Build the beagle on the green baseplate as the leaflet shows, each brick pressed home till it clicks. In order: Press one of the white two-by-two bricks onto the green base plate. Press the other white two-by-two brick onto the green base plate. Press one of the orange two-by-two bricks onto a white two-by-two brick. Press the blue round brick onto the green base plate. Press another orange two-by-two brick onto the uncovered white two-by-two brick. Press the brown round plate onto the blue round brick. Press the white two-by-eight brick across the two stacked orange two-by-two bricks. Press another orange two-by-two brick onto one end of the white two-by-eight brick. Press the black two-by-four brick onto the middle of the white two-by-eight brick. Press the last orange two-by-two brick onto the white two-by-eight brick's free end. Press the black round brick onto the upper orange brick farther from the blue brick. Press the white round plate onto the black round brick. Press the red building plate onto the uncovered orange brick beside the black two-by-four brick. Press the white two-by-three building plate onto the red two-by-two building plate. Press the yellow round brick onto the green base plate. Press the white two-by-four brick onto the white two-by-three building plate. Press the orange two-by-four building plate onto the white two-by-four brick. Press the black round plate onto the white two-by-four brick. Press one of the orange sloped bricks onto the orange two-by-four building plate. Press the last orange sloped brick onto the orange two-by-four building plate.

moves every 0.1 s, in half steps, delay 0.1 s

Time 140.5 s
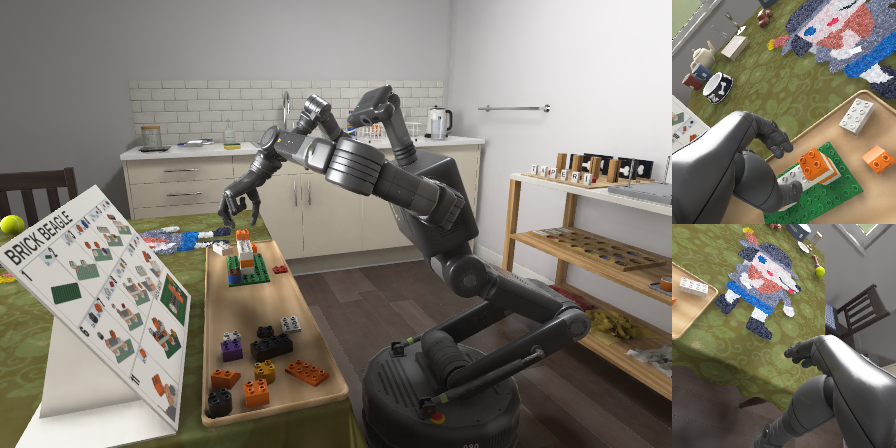C515 R460546609500600500401500486096t515488623i521606624m504606625r487607622l472604602e505532681 L439567510500600500598500522039t515482624i524427625m507428625r490458557l478459552e512526451

L535492394500536500500r500501507l501502505e580540428
L536496397500536500500r500501505e578542438
L535496399500536500500
L535498399500536500500l500500502
L535502399498538499500r500500501
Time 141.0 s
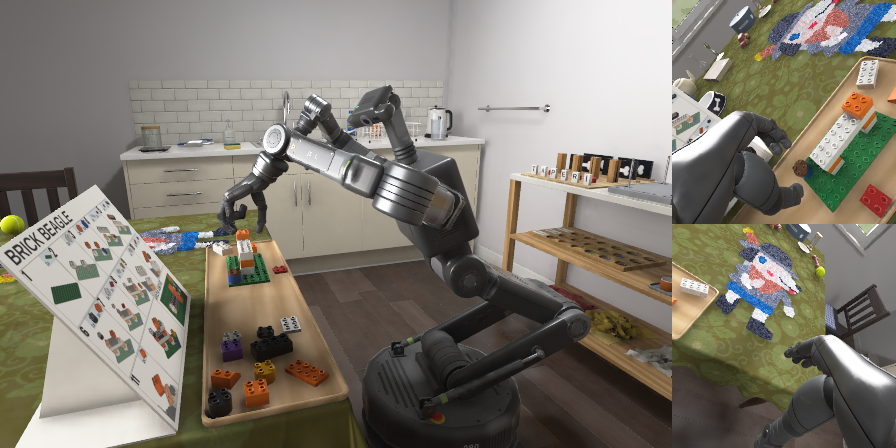C515 R460546609500600500401500486096t515488623i521606624m504606625r487607622l472604602e505533681 L448564483500600501599500489045t515483624i524423625m507424625r490460565l479461558e533536433

L535502399498538499500
L533504400500536500500
L533504397500536500500e538522489
L533506400498536499500e527516491
L533508400497536501500e518512495
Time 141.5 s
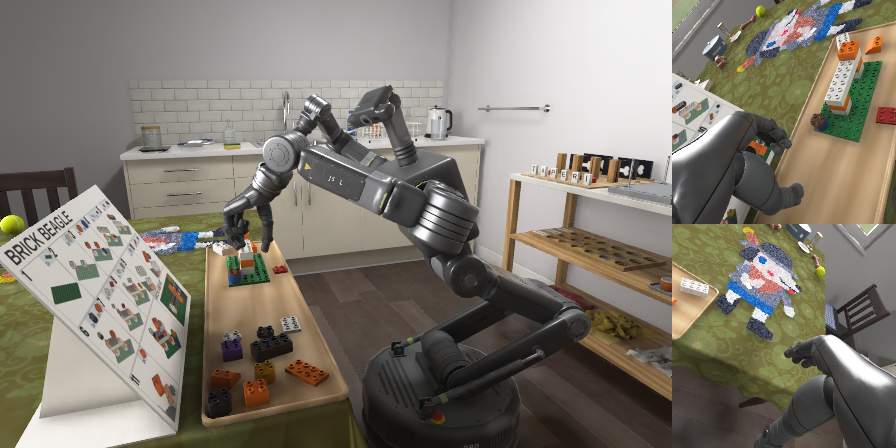C515 R459546609500600500401500486096t515488623i521606624m504606625r487607622l472604602e505532681 L456565455500600501590500457045t515483624i524423625m507424625r490460566l478461560e548545427

L534514400497536501500e509510497
L535514399500538500500e501504498
L534518403500536500500
L531524404497536501500
L530534410497534501500
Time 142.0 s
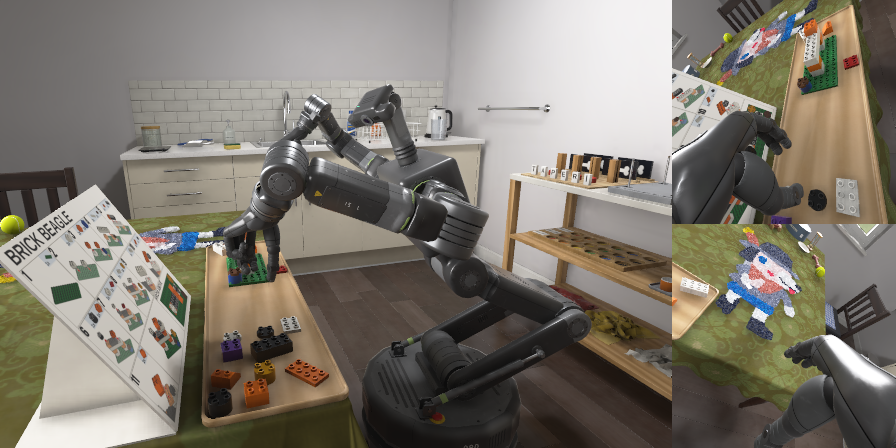C515 R460547609500600500401500486096t515488623i521606624m504606625r487607622l472604602e504533681 L465570428500600501572501430045t515483624i524423625m507424625r490460566l478461560e550548426

L529544414498532499500
L523552434498524499500
L515554458497516501500
L509544479497508501500
L504530493
